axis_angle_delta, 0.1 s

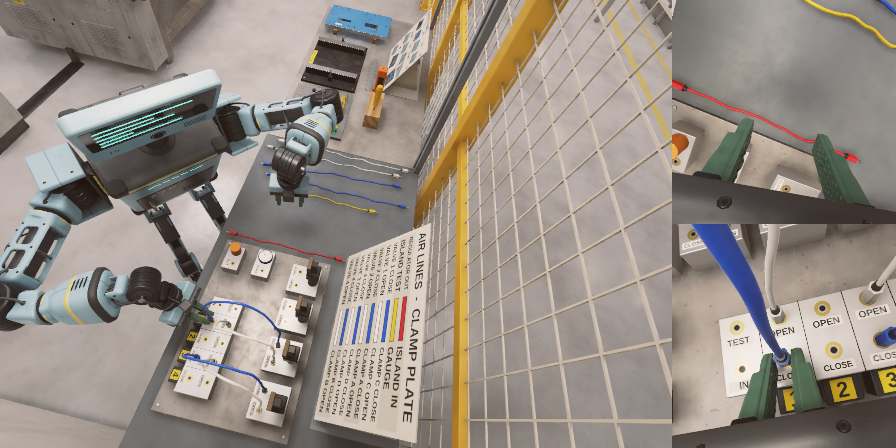R 557 -134 92, 45 35 -82, 63 -78 1, 15. L 424 245 205, -8 6 -100, 64 77 0, 58. Base. Camera 917 -84 1062, -34 40 -85, 62 78 11

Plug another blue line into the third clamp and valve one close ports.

right position: 0.0 0.1 -0.1; gripper: 0.0
left position: 0.0 0.0 0.0
base: 0.0 0.0 0.0
